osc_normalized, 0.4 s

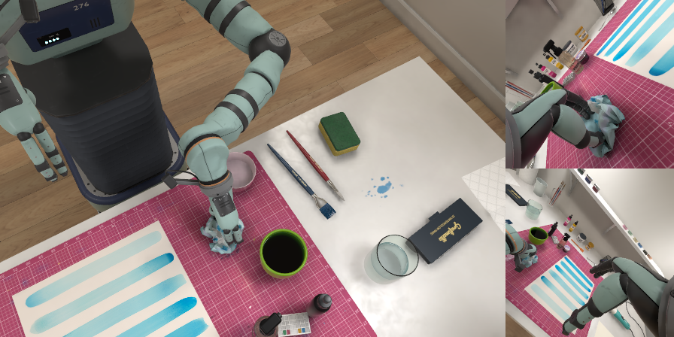R 527 -114 1091, 0 0 -100, 100 0 0, 81, tips 13 -10 103, 18 89 104, 3 90 105. L 659 88 766, 0 0 -100, -100 0 0, 34, tips 12 -16 104, 18 -63 105, 4 -62 105. Camera 899 -40 1579, -36 28 -89, 52 85 5

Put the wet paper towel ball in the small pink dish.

[0.002, 0.001, -0.001, 0.000, 0.000, 0.000, -1.00, 0.000, 0.000, 0.000, 0.000, 0.000, 0.000, 0.000, 0.000, 0.000, -0.102, -0.166, -0.002, 0.000, 0.000, 0.000, 0.15, 0.000, 0.000, 0.000, 0.000, 0.000, 0.000, 0.000, 0.000, 0.000]
